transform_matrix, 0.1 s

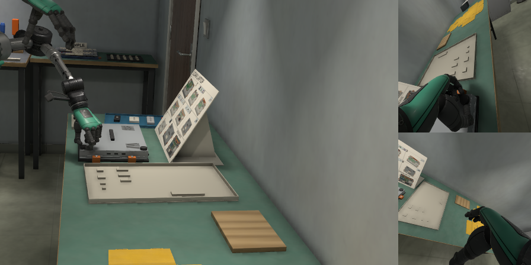R 438 -196 443, 0 0 -100, 100 0 0, 96, tips 15 -12 123, 21 106 124, 4 106 125, -13 107 122, -28 104 102. L 448 170 39, 0 0 -100, -74 68 1, 16, tips 18 -25 106, 17 -68 108, 6 -44 74, -10 -40 66, -21 -39 59. Base. Camera 907 -1664 658, -4 96 -27, 99 6 8
right matrix: 0.000 1.000 0.000 0.438 1.000 0.000 -0.001 -0.196 -0.001 0.000 -1.000 0.443; gripper: 0.096; thumb: 0.015 -0.012 0.123; index: 0.021 0.106 0.124; middle: 0.004 0.106 0.125; ring: -0.013 0.107 0.122; little: -0.028 0.104 0.102
left matrix: -0.676 -0.737 -0.003 0.448 -0.737 0.676 0.005 0.170 -0.002 0.005 -1.000 0.039; gripper: 0.016; thumb: 0.018 -0.025 0.106; index: 0.017 -0.068 0.108; middle: 0.006 -0.044 0.074; ring: -0.010 -0.040 0.066; little: -0.021 -0.039 0.059
base: 0.000 0.000 0.000

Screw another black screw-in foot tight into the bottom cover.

left matrix: -0.416 -0.909 -0.004 0.448 -0.909 0.416 0.004 0.171 -0.002 0.005 -1.000 0.039; thumb: 0.017 -0.025 0.107; ring: -0.010 -0.041 0.066; little: -0.021 -0.040 0.058
